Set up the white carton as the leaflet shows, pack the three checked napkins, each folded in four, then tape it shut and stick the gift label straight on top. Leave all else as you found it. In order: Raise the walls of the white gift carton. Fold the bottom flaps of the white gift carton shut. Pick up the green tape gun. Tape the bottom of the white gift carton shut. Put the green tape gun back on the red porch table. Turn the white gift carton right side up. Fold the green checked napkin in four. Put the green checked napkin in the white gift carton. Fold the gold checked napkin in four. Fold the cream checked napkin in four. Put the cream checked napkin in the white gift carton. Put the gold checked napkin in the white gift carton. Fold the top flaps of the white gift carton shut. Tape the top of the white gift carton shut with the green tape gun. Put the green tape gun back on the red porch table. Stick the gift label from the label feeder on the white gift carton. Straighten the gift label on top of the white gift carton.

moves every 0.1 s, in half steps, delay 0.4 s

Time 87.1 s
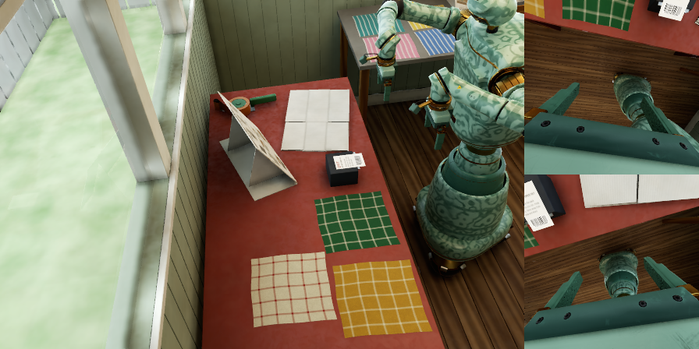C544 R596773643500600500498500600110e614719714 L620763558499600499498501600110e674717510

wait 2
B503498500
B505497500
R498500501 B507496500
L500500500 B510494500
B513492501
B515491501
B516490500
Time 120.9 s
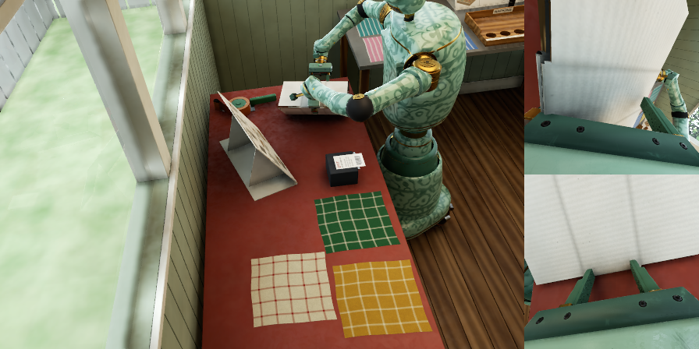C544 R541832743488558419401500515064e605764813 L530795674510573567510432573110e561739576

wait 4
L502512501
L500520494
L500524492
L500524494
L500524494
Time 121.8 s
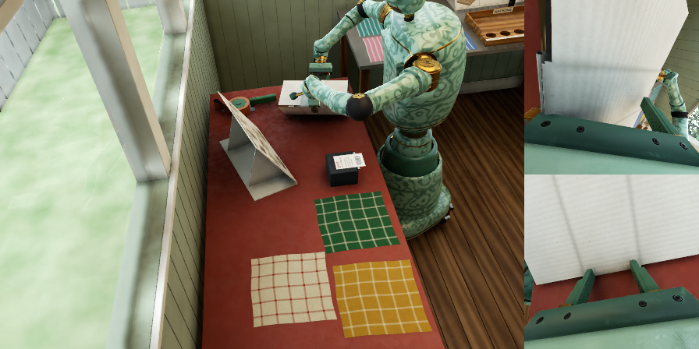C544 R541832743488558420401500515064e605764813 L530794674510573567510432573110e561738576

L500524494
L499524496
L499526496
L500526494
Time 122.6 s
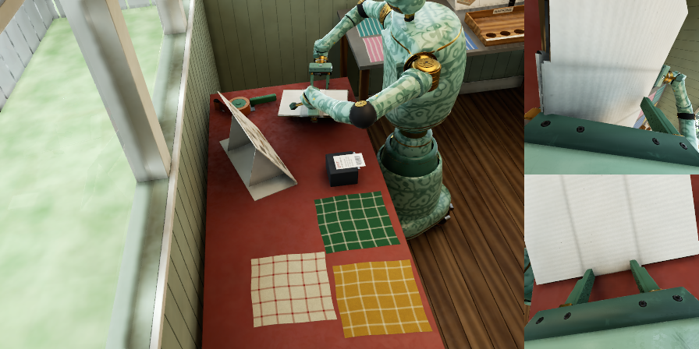C544 R541832742488558420401500515064e605764813 L529803667510573567511432573109e563744573

L503506505
hold
hold
hold
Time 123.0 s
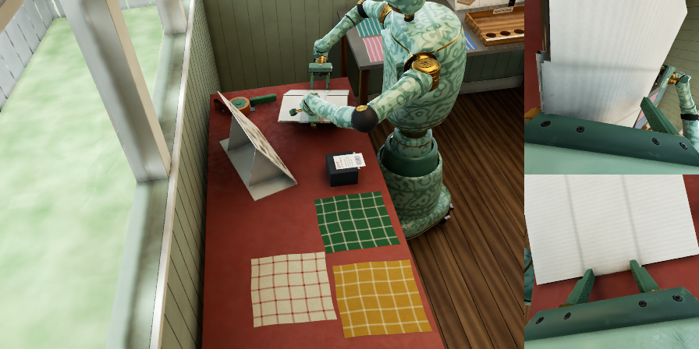C544 R541832742488558419401500515064e605764813 L528808664510573568511432572109e565747572

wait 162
R501500504 L501502519
R500500515 L502502530
R500502521 L502502536
R500504523 L500502535
R500504523 L501502534
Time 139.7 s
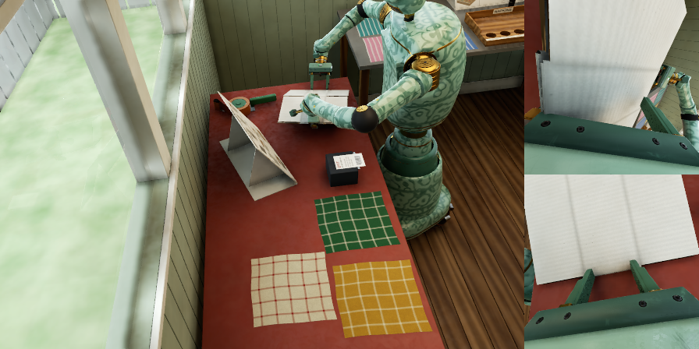C544 R541832742488558419401500515064e605764813 L528808664510573568511432572109e565748571

R499504525 L501502534
R499504525 L500502535
R500504521 L501502532
R499504512 L502500523e492496512
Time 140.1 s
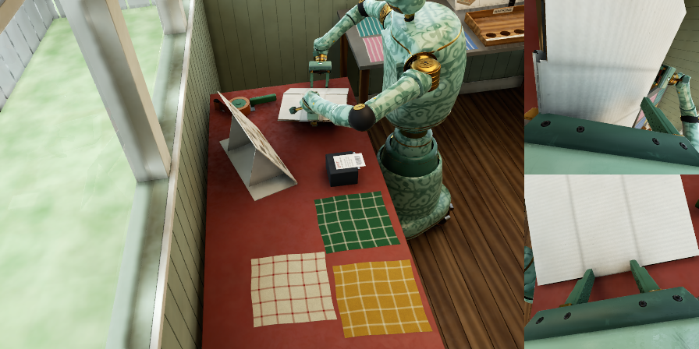C544 R541831747488557419401500515064e606763814 L528808669510573568511432572110e562748575

hold
hold
hold
L501496504
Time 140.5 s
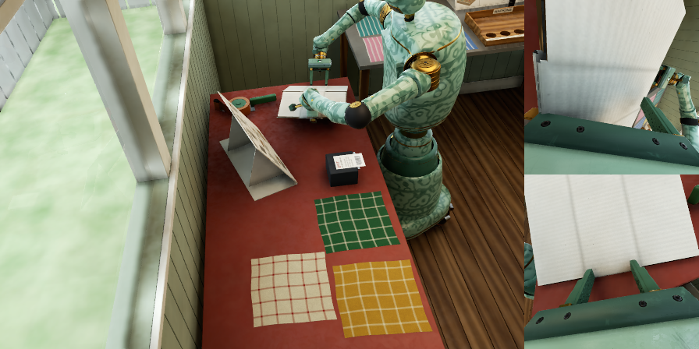C544 R541831752488557419401500515064e607762814 L528808674510573568510431572110e560748578

L501492502
L500488500
L498486493499498502500
L498490485498498501500
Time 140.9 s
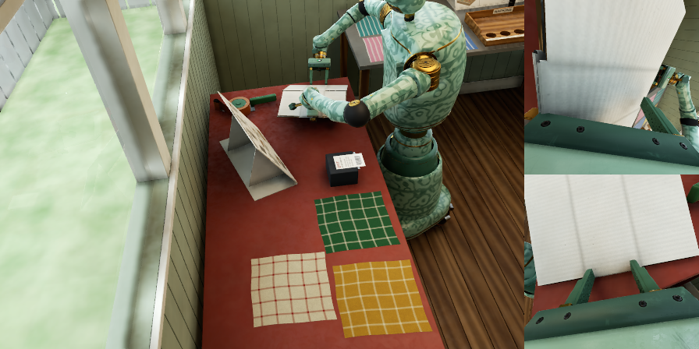C544 R541831753488557419401500515064e607762814 L528808675510573568511431572110e559747579

L496496478496500501500
L495512474494500500500
L496528472491500502500
L497534474491500502500
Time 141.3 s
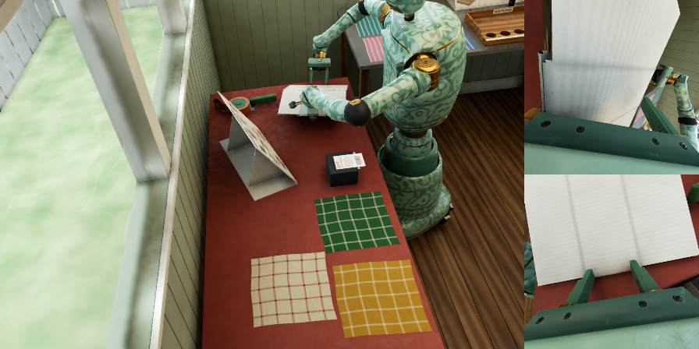C544 R541831753488557419401500515064e607762814 L528806674509573568510432572110e560746578

L497534474491500502494
L497532474493500502500
L498526477494500500487
L498524477
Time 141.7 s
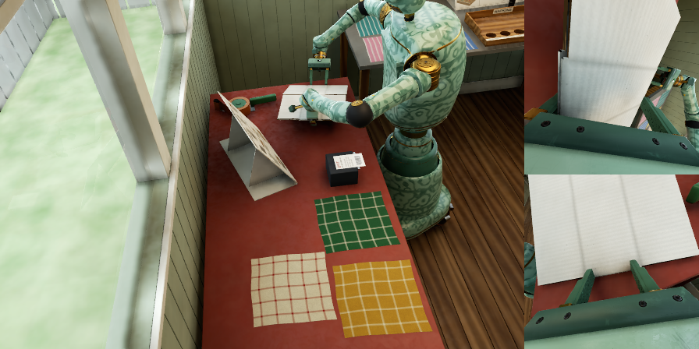C544 R541831753488557419401500515064e607762814 L527809668509576564511435576110e561746576

L496524476496500501493
L496526476496500501500
L496524476496500501490
L496520476496500501500
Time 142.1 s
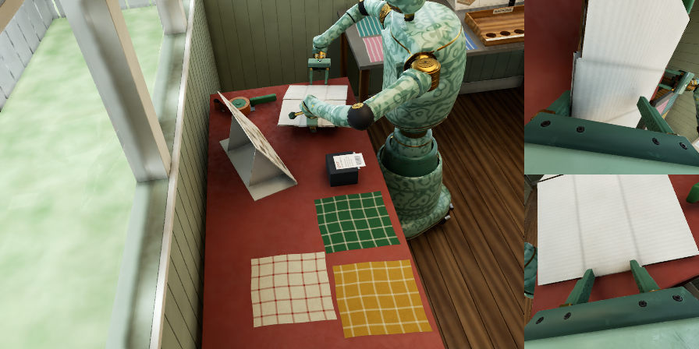C544 R541831753488557419401500515064e607762814 L526816663508579560511439579097e562748575

L496520476498500501490
L499518475e507504491
L499516475500500500493
L498512479
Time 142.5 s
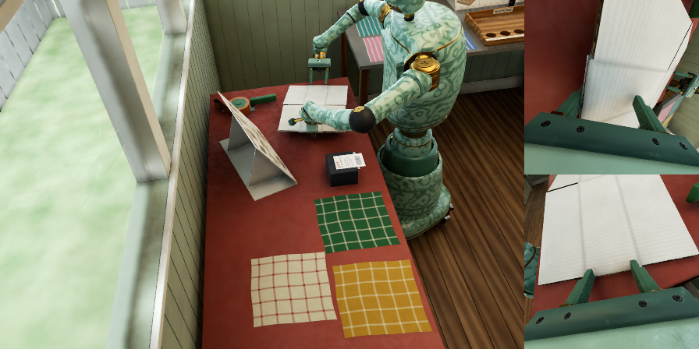C544 R541831753488557419401500515064e607762814 L525822658508581558512442580080e563750574

L499510483500500500493
L498506485
L498506485500500500495
L499504483
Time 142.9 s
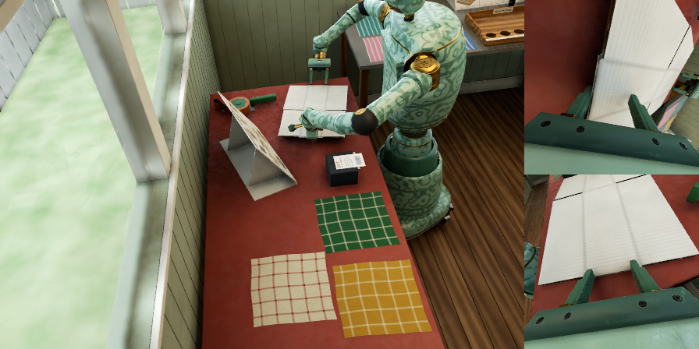C544 R541831753488557419401500515064e607762814 L525826652508581558512442581063e565751572

L497502481500498500494
L497502481
L499502483500500500490
L498502485509500498500
